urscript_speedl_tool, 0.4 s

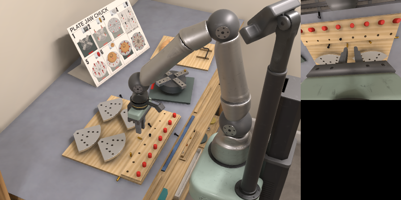R -36 1115 1149, 1 100 1, -42 1 -91, 20. Base. Camera 1205, 0 65 76, 100 0 0

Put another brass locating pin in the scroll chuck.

speedl(in_tool([-0.004, 0.179, 0.054, 0.00, 0.00, 0.00]), a=5)
rq_move(210)
set_base([0.000, 0.000, 0.000])
